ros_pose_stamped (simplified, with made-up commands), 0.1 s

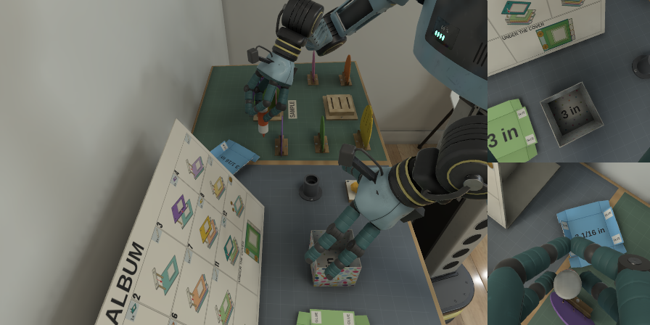R 480 -128 163, 53 20 -82, 33 -94 -1, 0, tips 19 -5 131, 19 8 131, -19 17 131, -19 -19 131. L 439 199 173, 44 -37 -82, -65 -76 0, 112, tips 19 94 113, 19 -93 114, -19 -93 114, -19 93 114. Base. Camera 612 460 600, -10 -70 -71, -97 22 -8
right_pose: {position: {x: 0.4801, y: -0.1285, z: 0.1632}, orientation: {x: -0.941, y: -0.159, z: -0.293, w: 0.055}}
right_gripper: {position: 0.0000}
right_thumb: {thumb_x: 0.0186, thumb_y: -0.0046, thumb_z: 0.1307}
right_index: {index_x: 0.0186, index_y: 0.0083, index_z: 0.1306}
right_middle: {middle_x: -0.0186, middle_y: 0.0172, middle_z: 0.1307}
right_ring: {ring_x: -0.0186, ring_y: -0.0187, ring_z: 0.1310}
left_pose: {position: {x: 0.4387, y: 0.1994, z: 0.1727}, orientation: {x: 0.894, y: -0.331, z: 0.283, w: 0.103}}
left_gripper: {position: 0.1117}
left_thumb: {thumb_x: 0.0186, thumb_y: 0.0945, thumb_z: 0.1128}
left_index: {index_x: 0.0186, index_y: -0.0934, index_z: 0.1136}
left_middle: {middle_x: -0.0186, middle_y: -0.0934, middle_z: 0.1136}
left_ring: {ring_x: -0.0186, ring_y: 0.0933, ring_z: 0.1136}
base: {forward: 0.0000, left: 0.0000, turn_left: 0.000}

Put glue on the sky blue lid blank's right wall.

right_pose: {position: {x: 0.4944, y: -0.1592, z: 0.1426}, orientation: {x: -0.944, y: -0.133, z: -0.297, w: 0.043}}
right_thumb: {thumb_x: 0.0186, thumb_y: -0.0017, thumb_z: 0.1294}
right_index: {index_x: 0.0186, index_y: 0.0041, index_z: 0.1289}
right_middle: {middle_x: -0.0186, middle_y: 0.0120, middle_z: 0.1290}
right_ring: {ring_x: -0.0186, ring_y: -0.0129, ring_z: 0.1294}
left_pose: {position: {x: 0.4388, y: 0.1993, z: 0.1728}, orientation: {x: 0.895, y: -0.331, z: 0.283, w: 0.102}}
left_thumb: {thumb_x: 0.0186, thumb_y: 0.0943, thumb_z: 0.1130}
left_index: {index_x: 0.0186, index_y: -0.0939, index_z: 0.1132}
left_middle: {middle_x: -0.0186, middle_y: -0.0939, middle_z: 0.1132}
left_ring: {ring_x: -0.0186, ring_y: 0.0938, ring_z: 0.1132}
base: {forward: 0.0000, left: 0.0002, turn_left: 0.000}
